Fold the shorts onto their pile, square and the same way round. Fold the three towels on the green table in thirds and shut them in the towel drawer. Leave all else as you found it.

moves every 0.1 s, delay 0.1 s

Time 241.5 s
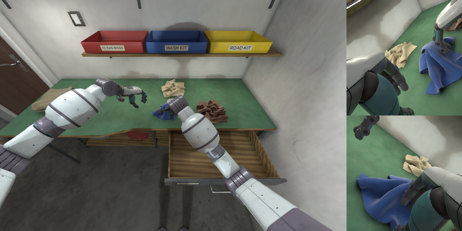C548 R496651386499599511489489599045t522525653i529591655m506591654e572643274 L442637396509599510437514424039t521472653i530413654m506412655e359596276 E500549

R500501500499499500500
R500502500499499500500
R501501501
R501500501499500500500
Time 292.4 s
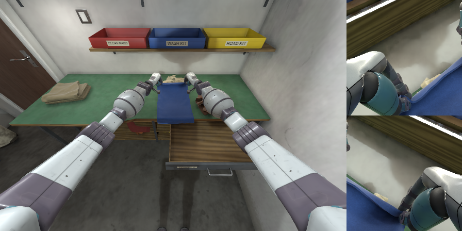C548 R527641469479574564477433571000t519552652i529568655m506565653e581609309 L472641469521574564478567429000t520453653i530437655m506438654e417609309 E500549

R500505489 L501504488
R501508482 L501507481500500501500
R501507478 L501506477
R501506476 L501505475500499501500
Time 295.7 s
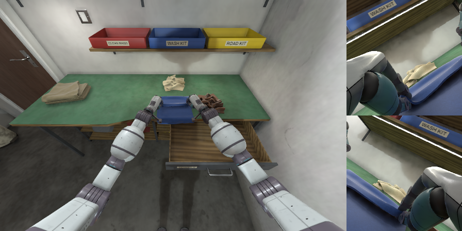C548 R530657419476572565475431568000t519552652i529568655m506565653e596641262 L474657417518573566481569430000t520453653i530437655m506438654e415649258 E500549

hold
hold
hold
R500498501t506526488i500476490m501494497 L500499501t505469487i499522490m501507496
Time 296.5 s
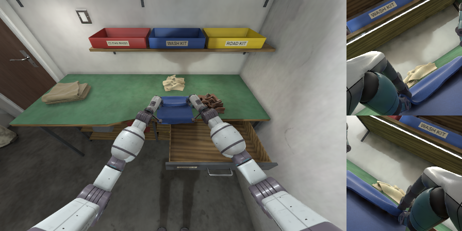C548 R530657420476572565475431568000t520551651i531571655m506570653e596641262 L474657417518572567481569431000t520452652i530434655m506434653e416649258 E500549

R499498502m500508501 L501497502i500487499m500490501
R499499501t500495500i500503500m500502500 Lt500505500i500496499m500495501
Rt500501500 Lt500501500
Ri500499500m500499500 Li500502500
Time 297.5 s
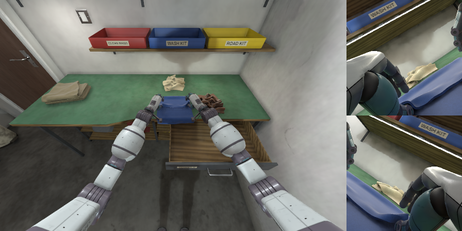C548 R529655419476572565475431568027t522534653i530582654m506582654e596641262 L475655417518572567481569431027t521466653i530418654m506418655e416648258 E500549

R503482474 L498482474500499500500
R503482470500501500500 L499483469500498500500
R502486468500502500500 L500485468500498500500
R501491467500502500500 L500490467500498500500
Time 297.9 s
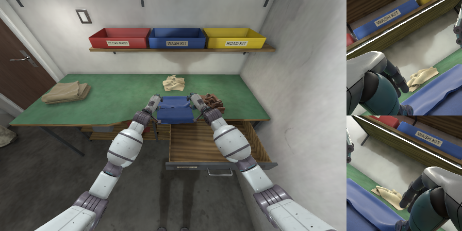C548 R531648410476572565475431568027t522534653i530582654m506582654e599644254 L474648407518572567482569430027t521466653i530418654m506418655e414651250 E500549

R501495467500502500500 L500494467500498500500
R501498466501503500500 L501499467500498500500
R502500467501503500500 L501501467501498500500
R501502469501502500500 L501502470
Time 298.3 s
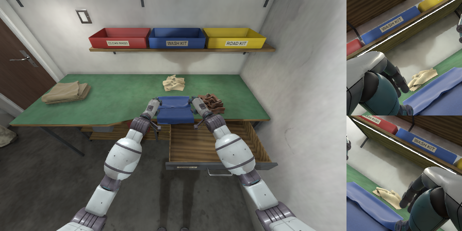C548 R531645395478572566478430568027t522534653i530582654m506582654e596649240 L474645393516572568484569430027t521466653i530418654m506418655e416655236 E500549

R500502473501502500500 L501502474501499500500
R500503480 L501503481
R500504486500501500500 L501504487500499500500
L500502494
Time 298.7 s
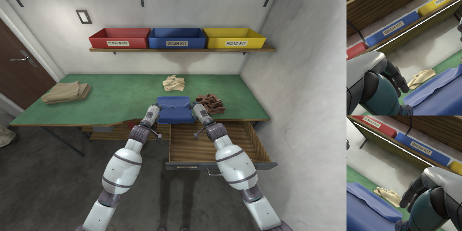C548 R532646384480571568480429568027t522534653i530582654m506582654e593652228 L474646382515571569485570431027t521466653i530419654m506418655e418657225 E500549

R500502498
L500500500
hold
hold
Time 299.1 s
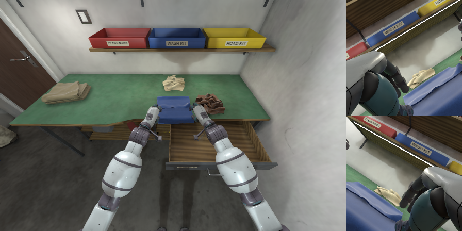C548 R532646382480571568480429568027t522534653i530582654m506582654e593653225 L474646380515571569485570431027t521466653i530419654m506418655e419657222 E500549

Re515494505
Re528488509
Re533484511
Re532483512
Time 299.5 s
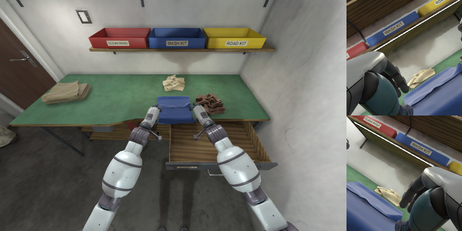C548 R532646382481571568480429568027t522534653i530582654m506582654e598650227 L474646380515571569485570431027t521466653i530419654m506418655e419657222 E500549

Re532482514
Re532481515
Re531479516
Re530477517
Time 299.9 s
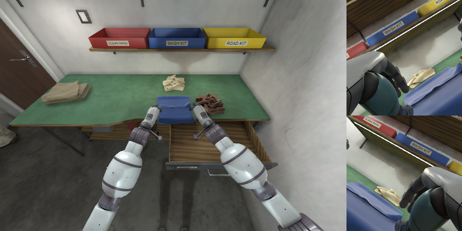C548 R532646382481571568480429568027t522534653i530582654m506582654e611643232 L474646380515571569485570430027t521466653i530419654m506418655e419657222 E500549

Re529476518
Re528475519
Re528473520
R500500500e527471522
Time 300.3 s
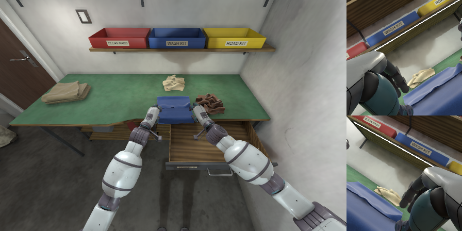C548 R532646382481571568480429568027t522534653i530582654m506582654e623634240 L474646380515571569485570430027t521466653i530419654m506418655e419658222 E500549

Re525470523
R501501500e519474519
Re510485510
hold
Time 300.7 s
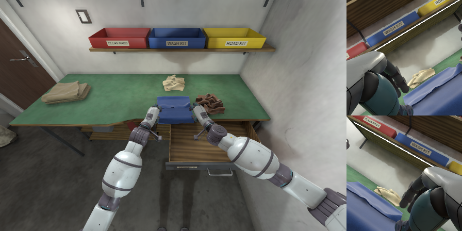C548 R532646382480570568480429568027t522534653i530582654m506582654e632623248 L474646380515571569485570431027t521466653i530419654m506418655e419658222 E500549

hold
R500499500
Rt500498500i500501500m500501500 Lt500501500i500499500
R500500500500500501500t500495500i500504500m500505500 Lt500504500i500496500m500496500
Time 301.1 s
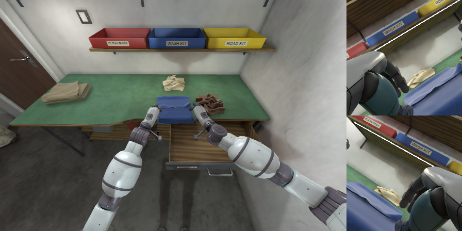C548 R532646382480571568480429568027t522534653i530582654m506582654e633621249 L474646380515571569485570430027t521466653i530418654m506418655e419658222 E500549

R500500499t500492500i500508500m500508500 L500501500500500499500t500508500i500492500m500493500
R500501498500501502500t500490500i500510500m500511500 L500501499501500497500t500510500i500490500m500490500
R500501498500502503500t500489500i500511500m500511500 L500501499501500496500t500512500i500489500m500489500
R500502497500502504500t500488500i500511500m500511500 L500502499501500496500t500512500i500489500m500489500
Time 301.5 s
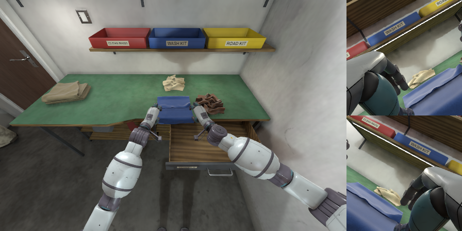C548 R532647382479570568483429568045t522526653i530591654m506591654e633622248 L474647380517570569487571431044t521474653i530410654m506410655e420658222 E500549

R501502497501502504500t500488500i500511500m500511500 L500502500501500496500t500512500i500489500m500488500
R501504497501501504500t500488500i500511500m500511500 L500503500501500497500t501512500i500489500m500489500
R500504498501501504500t500489500i500511500m500511500 L501503499501500497500t501511500i500489500m500489500
R500504498501502504500t500492500 L501504499500500496500t500508500i500492500m500492500
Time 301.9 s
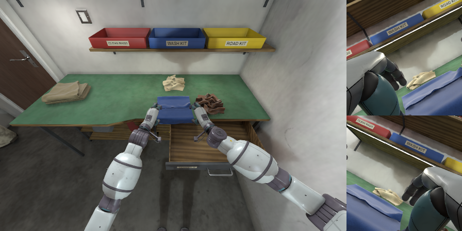C548 R532648380476568569488427568073t521511653i530605654m506605655e631626244 L474648380520568570491573432072t521488653i530396654m506396655e421658220 E500549

R500505498500502504500 L500505499500500496500t500505500i500495500
R500506498500502503500 L500505499501500496500
R500505499501502503500 L500506499501500496500
R500506498501502504500 L500506500501499496500
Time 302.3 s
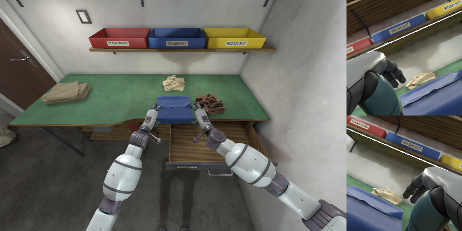C548 R532650380475567570494427568085t521505653i530610654m506611655e628629240 L475650379524566571495574432085t521495653i530389654m506389655e422658218 E500549

R501505498501501504500 L499506500501499496500
R500507498500501503500e494507493 L500506499501500497500
R500507499500501502500e495506495 L500507499
R500508500500501502500e494506495 L500508499500500499500
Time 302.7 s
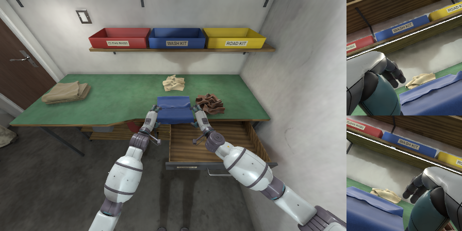C548 R532652379473565571499426567085t521505653i530610654m506611655e624633236 L475652379527564572499575433085t521495653i530389654m506389655e424659216 E500549

R500509499e494506495 L500509499
R500511499e494506495 L500510499
R499512499e493506495 L500513499
R500512500e493506495 L500513500
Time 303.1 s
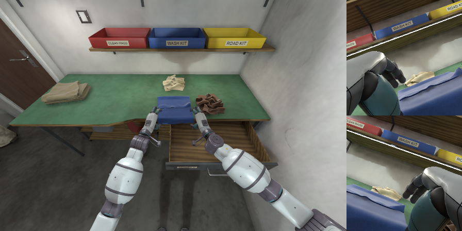C548 R532656379472565571500426567085t521505653i530610654m506611655e622636234 L475656379528564572500574433085t521495653i530389654m506389655e424659215 E500549

R500512500e493506495 L500512500
R500510499e494505495 L500509500
R500506499e495503497 L500506500
R500504500e498502498 L500504499
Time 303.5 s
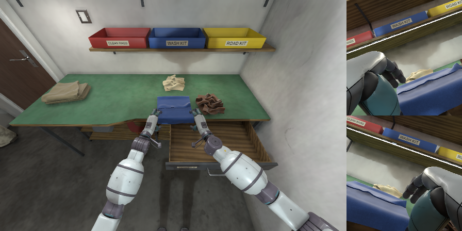C548 R532660378472565571500426567085t521505653i530610654m506611655e619638232 L475660379528564572500574433085t521495653i530389654m506389655e425659214 E500549

Re499501500
hold
L500499501
hold
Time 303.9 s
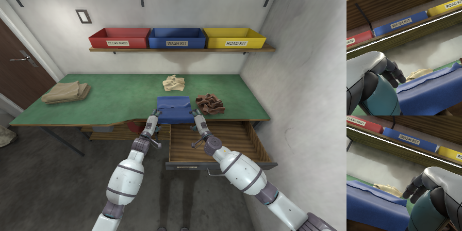C548 R532661379472565571500426567085t521505653i530610654m506611655e619639232 L475661378528564571500574433085t521495653i530389654m506389655e425659214 E500549

hold
R500501500 L500503500501500500500
R500503501 L500508500
R500505503501500499500 L500512500502500500500
R500504505 L500512501503500500500
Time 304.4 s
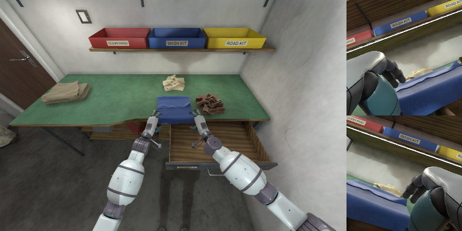C548 R532662379472565571500426567085t521505653i530610654m506611655e618639232 L475663379528563572500575434085t521495653i530389654m506389655e426659213 E500549

R499504505 L500512502503500500500
R500503506 L500510504503500500500
R500504508 L500508507503500500500
R501502510 L500505510504500500500
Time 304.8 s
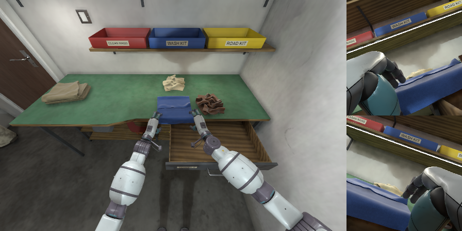C548 R532664381473564572500425567085t521505653i530610654m506611655e616640232 L475668380528560575500578438085t521495653i530389654m506389655e428659213 E500549

R500501510 L500503512
R500501509 L500502512502500500500
R500500507 L500501511
R500499506 L500500509
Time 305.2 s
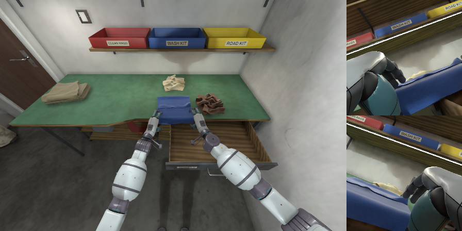C548 R532664385473564572500425567085t521505653i530610654m506611655e614641235 L475669385528557577500581441085t521495653i530389654m506389655e430659217 E500549

R500499505e501498506 L500499507
R500500504 L500500505
hold
hold
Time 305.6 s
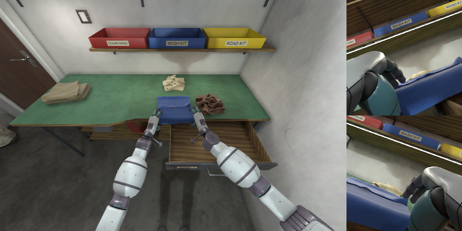C548 R532664387473564572500425567085t521505653i530610654m506611655e614640237 L475669388528557577500581441085t521495653i530389654m506389655e430659220 E500549

hold
R499499498t500503500i500497500m500498500 L500498498501500500500t500497500i500502500m500502500
R499498497t500507500i500493500m500495500 L500497496t500494500i500506500m500505500
R499499497t500510500i500490500m500491500 L500497495t500491500i500509500m500508500
